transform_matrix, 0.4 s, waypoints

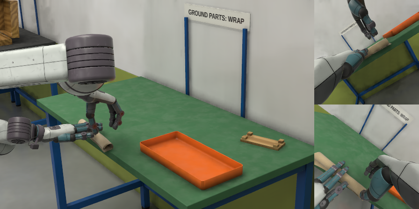R 618 -211 880, 3 -1 -100, 100 -5 3, 54, tips 21 21 154, 34 95 154, 9 95 155. L 569 -91 751, 48 -7 -88, -87 11 -48, 36, tips 72 -128 92, 38 -178 119, 6 -190 125. Base. Camera -252 -1573 1536, 60 73 -34, 76 -65 -4
right matrix: 0.055 0.998 0.032 0.618 0.998 -0.055 -0.007 -0.211 -0.005 0.032 -0.999 0.880; gripper: 0.054; thumb: 0.021 0.021 0.154; index: 0.034 0.095 0.154; middle: 0.009 0.095 0.155
left matrix: -0.134 -0.869 0.476 0.569 -0.991 0.112 -0.073 -0.091 0.010 -0.482 -0.876 0.751; gripper: 0.036; thumb: 0.072 -0.128 0.092; index: 0.038 -0.178 0.119; middle: 0.006 -0.190 0.125
base: 0.000 0.000 0.000

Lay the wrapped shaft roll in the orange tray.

right matrix: 0.048 0.998 0.030 0.617 0.999 -0.048 -0.006 -0.195 -0.005 0.031 -1.000 0.861; middle: 0.009 0.094 0.154
left matrix: -0.134 -0.876 0.464 0.568 -0.991 0.115 -0.069 -0.090 0.007 -0.469 -0.883 0.746; gripper: 0.032; index: 0.037 -0.171 0.126
